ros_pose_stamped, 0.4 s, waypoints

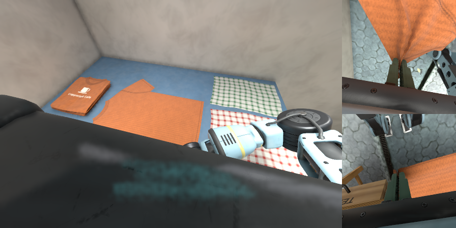R 216 -23 823, -1 1 -100, 2 100 1, 4. L 108 438 821, -1 1 -100, -1 -100 -1, 6. Base. Head 14 54. Camera 93 18 1425, 56 14 -81, 25 -97 0
right_pose: {position: {x: 0.2156, y: -0.0228, z: 0.8225}, orientation: {x: -0.008, y: -1.000, z: -0.006, w: 0.006}}
right_gripper: {position: 0.0035}
left_pose: {position: {x: 0.1075, y: 0.4376, z: 0.8213}, orientation: {x: -1.000, y: 0.006, z: 0.003, w: 0.004}}
left_gripper: {position: 0.0055}
base: {forward: 0.0000, left: 0.0000, turn_left: 0.000}
head: {pan: 0.250, tilt: 0.951}

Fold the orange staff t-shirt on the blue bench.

right_pose: {position: {x: 0.2191, y: -0.0243, z: 0.8376}, orientation: {x: -0.008, y: -0.999, z: -0.003, w: 0.036}}
right_gripper: {position: 0.0008}
left_pose: {position: {x: 0.1151, y: 0.4377, z: 0.8557}, orientation: {x: -0.999, y: 0.007, z: 0.046, w: 0.002}}
left_gripper: {position: 0.0070}
base: {forward: 0.0000, left: -0.0002, turn_left: 0.000}
head: {pan: 0.249, tilt: 0.948}
